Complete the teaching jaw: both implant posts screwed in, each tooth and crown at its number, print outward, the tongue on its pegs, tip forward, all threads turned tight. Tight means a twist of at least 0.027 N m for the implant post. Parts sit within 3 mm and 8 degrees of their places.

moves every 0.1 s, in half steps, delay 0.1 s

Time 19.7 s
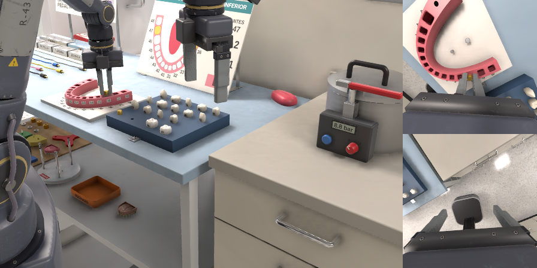C525 R500565435500600500541500409110e457485373 L430614568500600501598500518012e397507515

L497498497500616500500
L497498497501616502500
L497498497501618502500
L497498497500616500500
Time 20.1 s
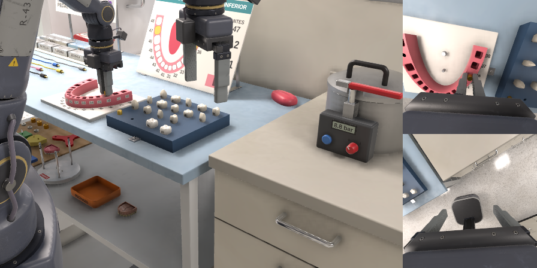C525 R500565435500600500541500409110e457485373 L431614568500600500572500431012e392508518

L497498497500616500500
L497498497501618502500
L497498497501618502500
L497498497501618502500e472514517
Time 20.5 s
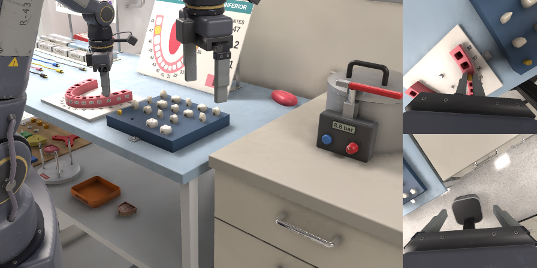C525 R500565435500600500541500409110e457485373 L431614568500600500498500400012e387509521

L497498497500618500500
L495498498500618500500
L497498499501618502500
L497498499501616502500
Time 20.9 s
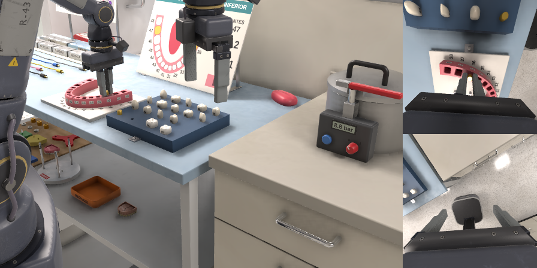C525 R500565435500600500541501409110e457485373 L431614568501600500424501435012e381512524

L497498499500616500500
L497498499500614500500
L497498499500610500510
L497498499500572500508
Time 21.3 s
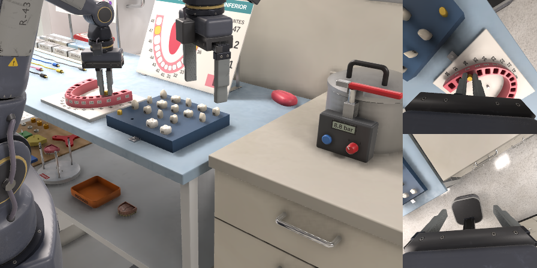C525 R500565435500600500541500409110e457485373 L430615568500600500401500512012e377515526

hold
hold
hold
hold
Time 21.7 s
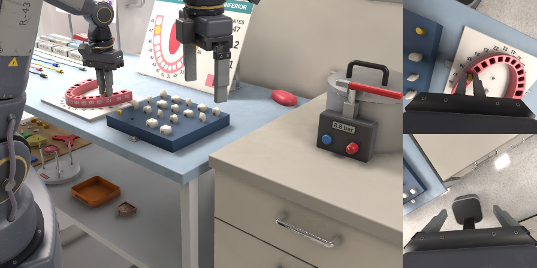C525 R500565435500600500541500409110e457485373 L430615568500600500410500543020e376516527

L499498498500500500500
hold
hold
L500498496500454500500
L500498496500408500500
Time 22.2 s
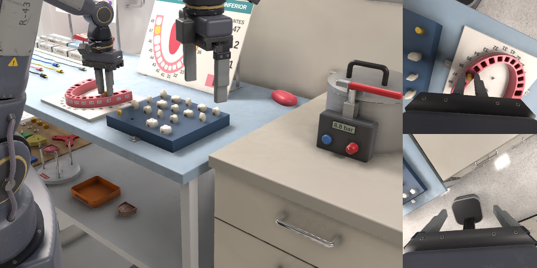C525 R500565435500600500541500409110e457485373 L430615568500600500410500543020e376516527

L501498497502384499500
L499498498500380500500
L499498498500382500500
L499496498500384500500
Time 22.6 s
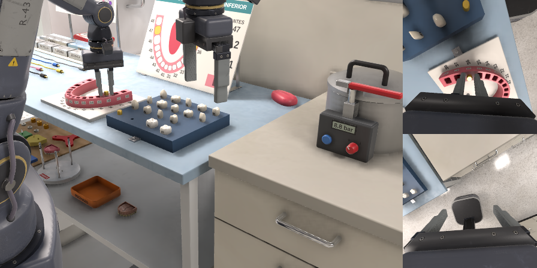C525 R500565435500600500541500409110e457485373 L430615568500600500404500471020e380513525

L499496498500384500500
L499498498500384500500
L499498498500384500500
L499498496500382500500
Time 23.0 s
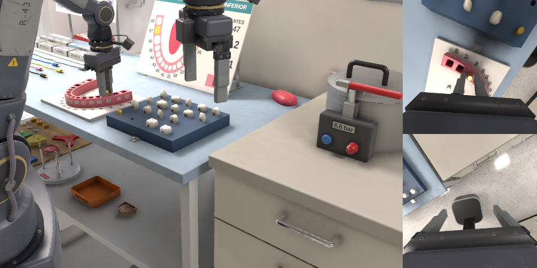C525 R500565435500600500541500409110e457485373 L430615568500600500466500406020e384511523

L499498496500384500500
L499498498500384500500e520496490
L499498498500384500500
L499498498500382500500
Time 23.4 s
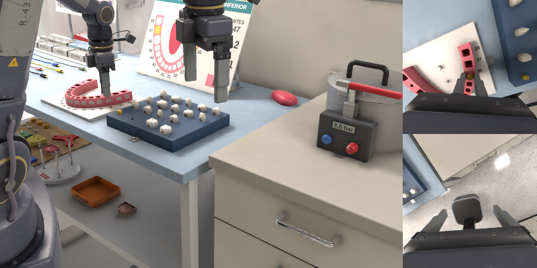C525 R500565435500600500541500409110e457485373 L430615568500600500547500412020e389509520

L501498497500384500500
L499498498500384500500
L499498498500382500500
L499498498500384500500
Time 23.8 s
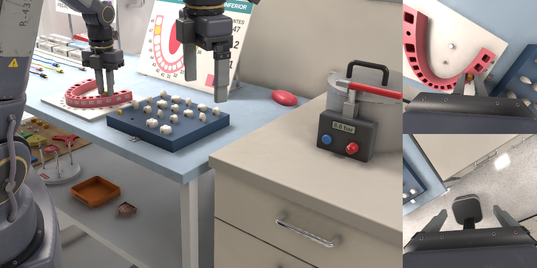C525 R500565435500600500541500409110e457485373 L430615568500600500594500466020e394508517

L499498498500384500500
L499498498502384499500
L499498498502382499500
L499498496500382500500
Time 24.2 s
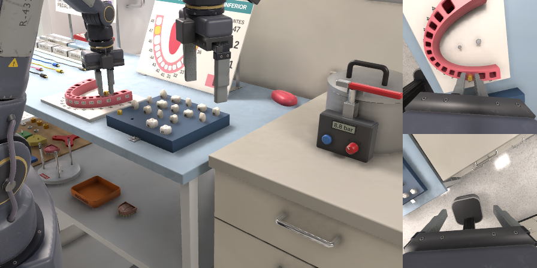C525 R500565435500600500541500409110e457485373 L430615568500600500584500555020e400507514

L499498498500382500500
L499498498500382500500
L499498498500382500500
L499498498502384499500
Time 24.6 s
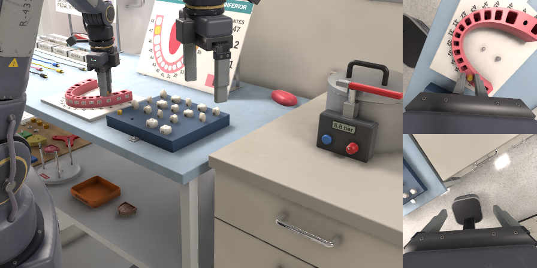C525 R500565435500600500541500409110e457485373 L430615568500600500525500597020e407507511

L499498498502386499500
L499498496500382500500e529506487
L499498498500382500500
L497498499500392500500
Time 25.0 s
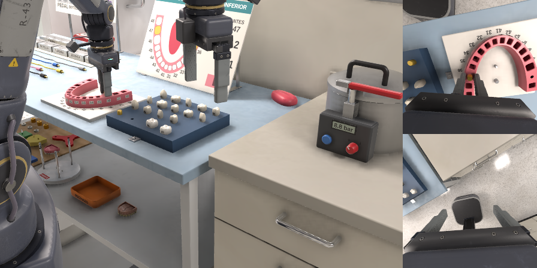C525 R500565435500600501541500409110e457485373 L430614568500600500436500577020e413508507

L499498498500430500500
hold
hold
L499498498502500499480
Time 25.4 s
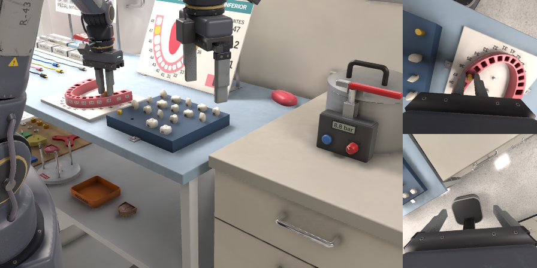C525 R500565435500600500541500409110e457485373 L430614568500600500411500545020e418509506

hold
hold
hold
hold
hold
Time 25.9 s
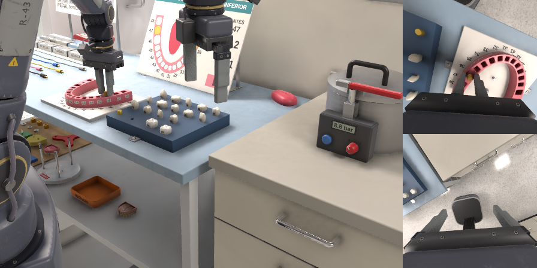C525 R500565435500600500541500409110e457485373 L430614568500600501410500545020e418509505

hold
hold
hold
hold
L497500499500546500500
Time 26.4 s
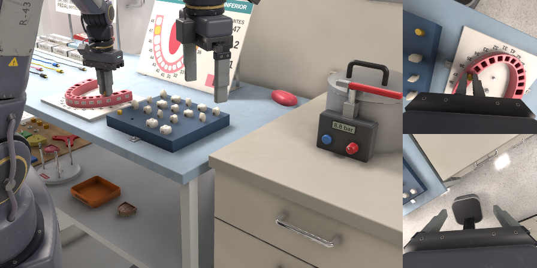C525 R500565435500600500541500409110e457485373 L430614568500600501410500545012e418509505

L497500499500594500500
L497500499500618500500
L497500499500618500500
L497500499500614500500
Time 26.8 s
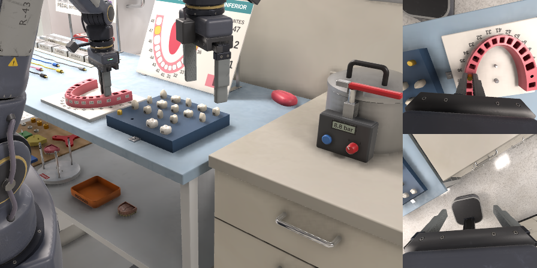C525 R500565435500600501541501409110e457485373 L430614568500600501445500584012e413508508

L499500498500616500500
L499500498501618502500
L499500498501616502500
L499500496498618501500
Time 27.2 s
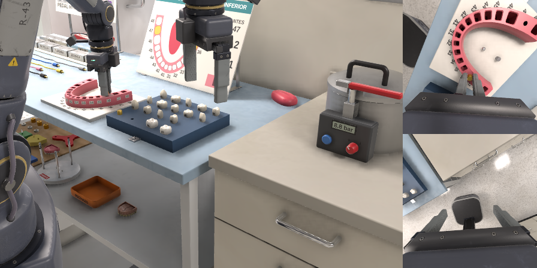C525 R500565435500600501541501409110e457485373 L430615568500600501534499594012e406507511

L499500496498618501500
L499500496500614500500
L499500496500616500500
L499500496498618501500
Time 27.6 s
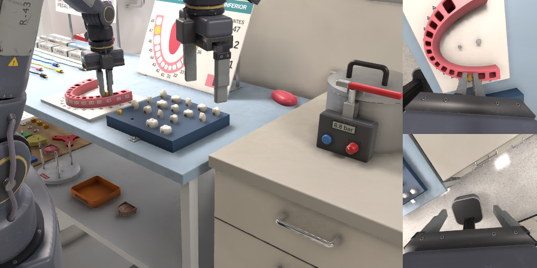C525 R500565435500600500541501409110e457485373 L430615568500600501592499538012e400506514

L497500497498618501500
L497498497500616500500
L497498497501618502500
L497498497501618502500
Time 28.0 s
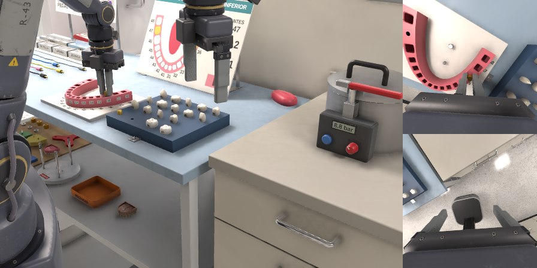C525 R501565435500600500541500409110e457485373 L430615568501600500590500456012e394507517

L497498497500616500500
L497498497500616500500
L497498497501616502500
L497498497501618502500
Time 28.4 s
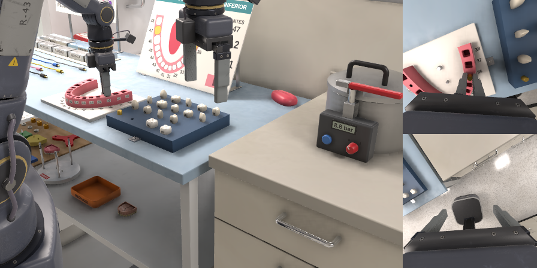C525 R500565435500600500541500409110e457485373 L431615568501600500528500404012e389509520

L497498497501618502500
L497498497501618502500
L497498497501616502500
L497498497501618502500
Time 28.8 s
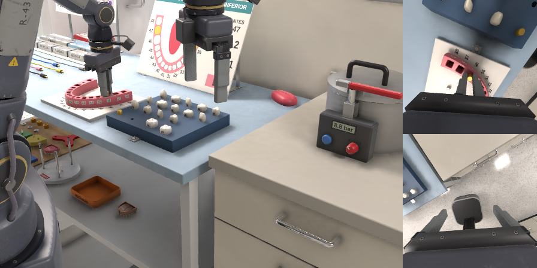C525 R500565435500600500541500409110e457485373 L431615568500600500447501415012e384511523

L497498499500614500500e474518516
L497498499500616500500
L497498499500616500500
L497498499501608502500
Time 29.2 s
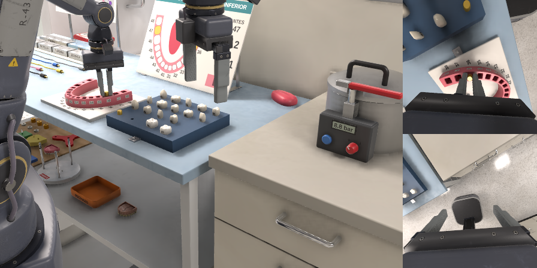C525 R500565435500600500541500409110e457485373 L430615568500600500402500482012e379514525

L497498499501594502500
L497498499500578500500
L497498499500560500500
L497498499500546500500
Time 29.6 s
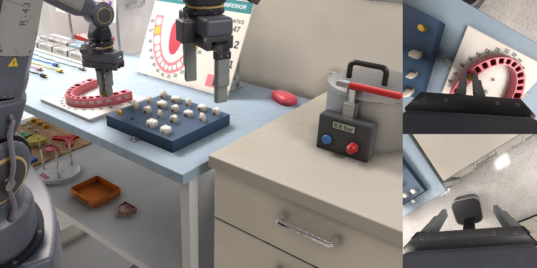C525 R500565435500600500541501409110e457485373 L430615568500600500410500543012e376516527

L497498499500534500500
L497498499500518500500
hold
hold
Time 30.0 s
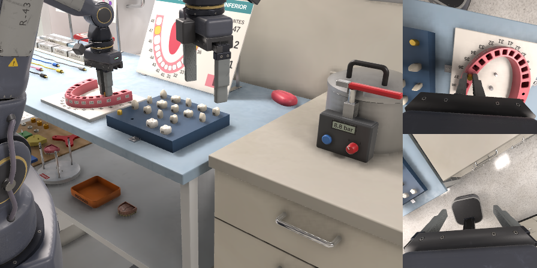C525 R500565435500600500541500409110e457485373 L430615568500600500420500560012e375517528

L497498497501500502510
hold
hold
hold
L501494497500498500503
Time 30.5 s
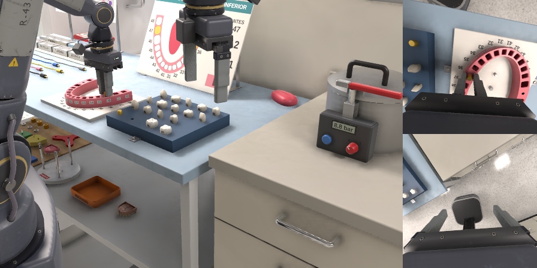C525 R500565435500600500541500409110e457485373 L430615568500600500421500561023e375517528

L504468494500494500500
L506444487500484500500
L509442478502454499500
L510460469502422499500
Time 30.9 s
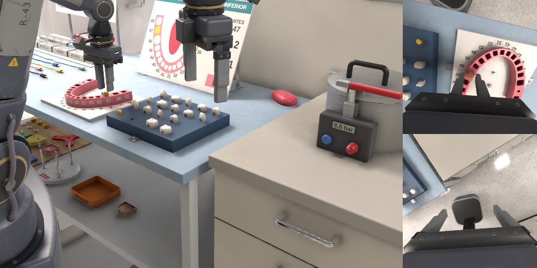C525 R500565436500600500541500409110e457485373 L431609567500600500418500557026e374514526

L513476467500406500500
L515484465499402498500
L513488467499400498500
L513492465500402500500
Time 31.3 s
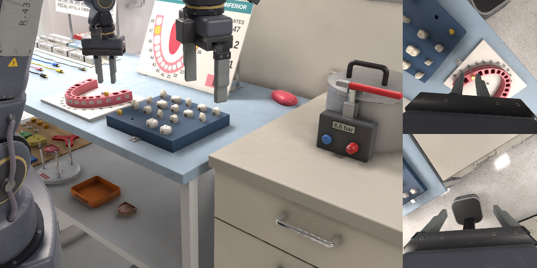C525 R500565435500600500541500409110e457485373 L433603561500600500400500499026e377507520

L513494465500402500500
L515496465500400500500
L513496467500400500500e516488486
L515498465500400500500
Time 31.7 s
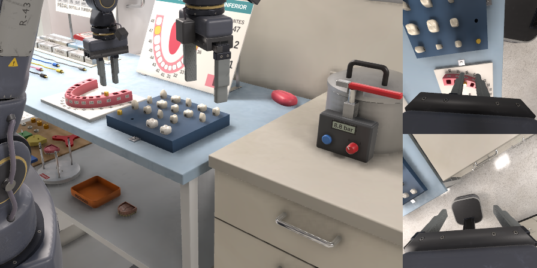C525 R500565435500600500541500409110e457485373 L436602554500600501424500435026e381503516

L513498465500400500500
L513500465500402500500
L515502465499402498500
L515504465499400498500
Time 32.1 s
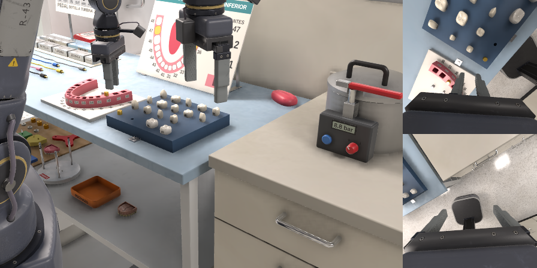C525 R500565435500600500541500409110e457485373 L439602549500600501476500403026e384500512

L513506467500402500500
L512510468500402500500
L512516468500402500500
L510520471500408500500
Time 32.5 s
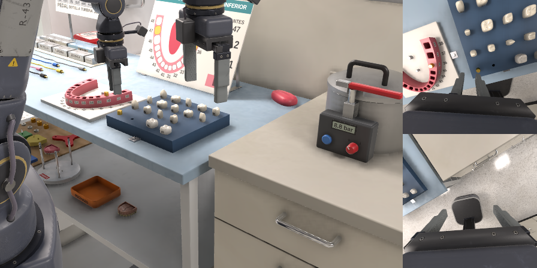C525 R500565435500600500541500409110e457485373 L442604542500600500544501410026e389498508

L511534477500426500500
L506546481499446498500
L504548488499472498500
L500538496500490500500
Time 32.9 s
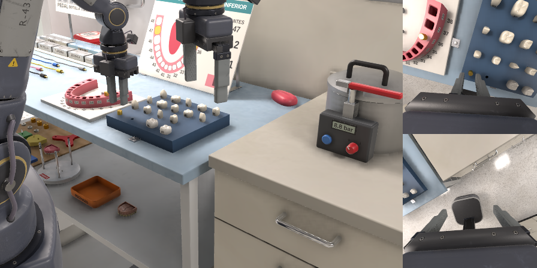C525 R500565435500600500541500409110e457485373 L445610537500600500587501450026e396499507

L497524499
L497508499
hold
hold
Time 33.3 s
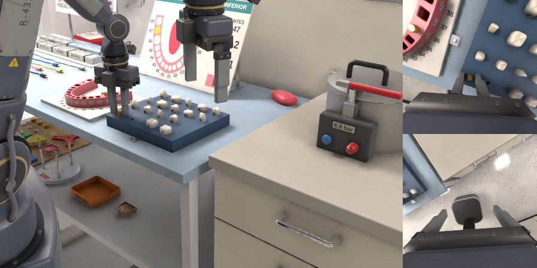C525 R501565435500600500541500409110e457485373 L445617536500600500591500458026e399501508

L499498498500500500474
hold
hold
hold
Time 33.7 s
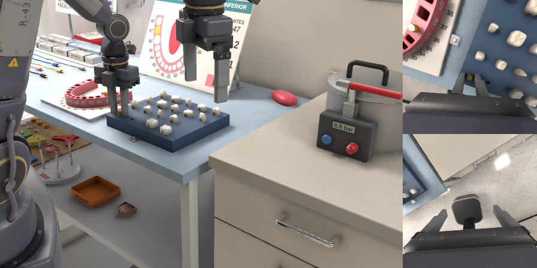C525 R500565435500600500541501409110e457485373 L445617536500600500591500458016e399501508

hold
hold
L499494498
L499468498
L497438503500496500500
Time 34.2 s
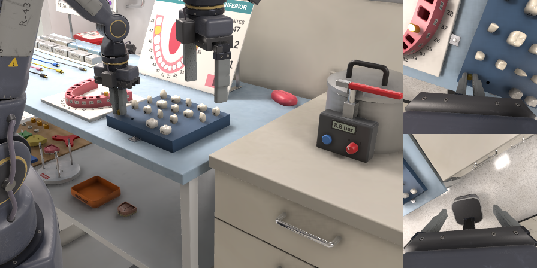C525 R501565435500600500541501409110e457485373 L445617536500600500591500458012e398501508

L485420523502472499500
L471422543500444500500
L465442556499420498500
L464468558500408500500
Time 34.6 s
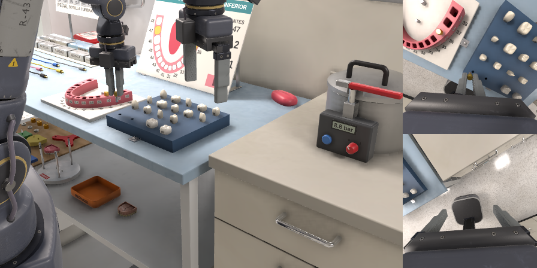C525 R500565435500600501541501409110e457485373 L442603540500600501597500476013e392495504

L464486558500404500500
L463492556500404500500e502508512
L463496556500406500500
L462498559502404499500
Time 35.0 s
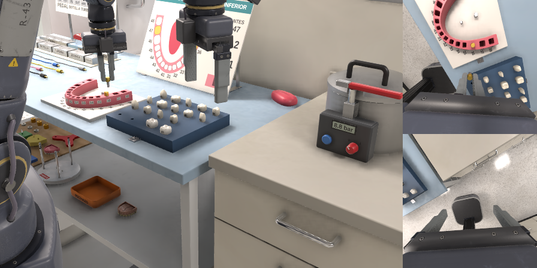C525 R501565435500600500541501409110e457485373 L435598552500600500591500541012e391495504

L462498559502402499500
L464498558502404499500
L464498558500404500500
L463500556500406500500
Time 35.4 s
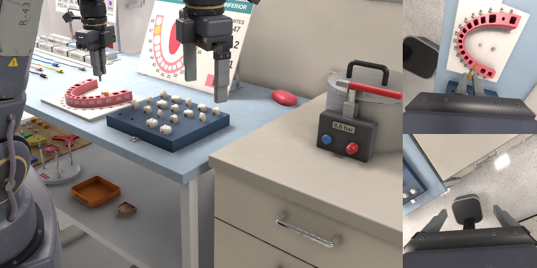C525 R500565435500600501541501409110e457485373 L427598565500600500543500590012e393498507

L462498559502402499500
L463498556502404499500
L463498556500406500500
L461500557500404500500
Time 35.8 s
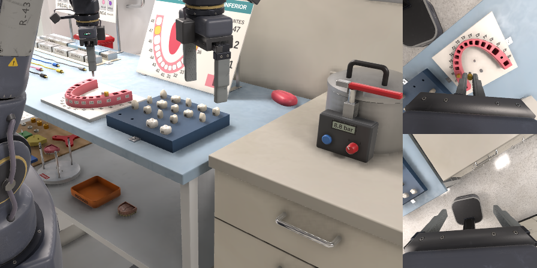C525 R500565435500600500541500409110e457485373 L421598575500600500485500599012e397502511

L464502558500404500500
L465506556502406499500
L462520559502408499500
L463534556502418499500
